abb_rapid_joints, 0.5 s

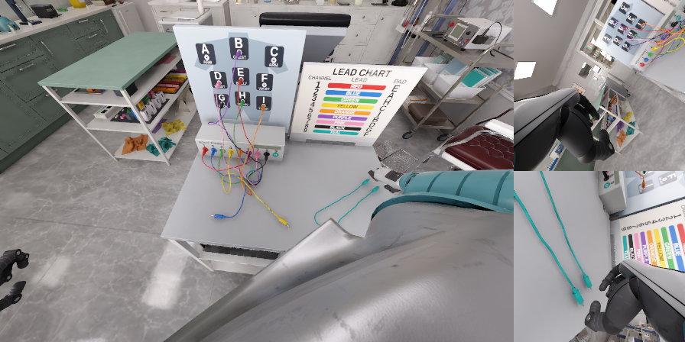R joints -44 19 55 109 52 -40 -51, 161 -644 50, -1 -53 -85, 100 -1 0, 13, tips 17 27 106, 18 67 107, 6 44 74. L joints -9 20 29 128 63 -61 -46, 429 338 182, 55 -6 -83, -71 50 -50, 13, tips 18 -27 107, 17 -67 108, 7 -43 74. Torso joints 350. Base. Head -33 52. Camera 117 -41 599, 51 -34 -79, -55 -84 0
T_ROB_R: MoveAbsJ [-43.9,19.3,55.1,108.7,51.9,-40.4,-51.1], vmax, fine, tool0;
T_ROB_R: g_MoveTo 12.8;
T_ROB_R: Set_thumb [17.4,27.3,106.2];
T_ROB_R: Set_index [17.5,66.5,107.3];
T_ROB_R: Set_middle [6.0,43.7,74.0];
T_ROB_L: MoveAbsJ [-8.9,20.4,29.0,127.9,63.3,-60.6,-45.6], vmax, fine, tool0;
T_ROB_L: g_MoveTo 12.6;
T_ROB_L: Set_thumb [17.9,-27.4,106.7];
T_ROB_L: Set_index [17.2,-66.8,107.8];
T_ROB_L: Set_middle [6.7,-43.2,73.6];
Set_torso [349.6];
Set_base [0.0,0.0,0.0];
Set_head [-33.3,52.0];

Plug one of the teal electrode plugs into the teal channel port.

T_ROB_R: MoveAbsJ [-43.8,19.5,50.8,101.4,56.7,-32.9,-58.5], vmax, fine, tool0;
T_ROB_R: g_MoveTo 13.0;
T_ROB_R: Set_thumb [18.2,27.2,106.3];
T_ROB_R: Set_index [17.5,66.3,107.3];
T_ROB_R: Set_middle [6.0,43.8,74.2];
T_ROB_L: MoveAbsJ [-8.9,20.5,29.0,127.8,63.3,-60.6,-45.6], vmax, fine, tool0;
T_ROB_L: g_MoveTo 12.5;
T_ROB_L: Set_thumb [17.8,-27.5,106.7];
T_ROB_L: Set_index [17.0,-66.6,107.8];
T_ROB_L: Set_middle [6.7,-43.2,73.7];
Set_head [-33.2,52.0];
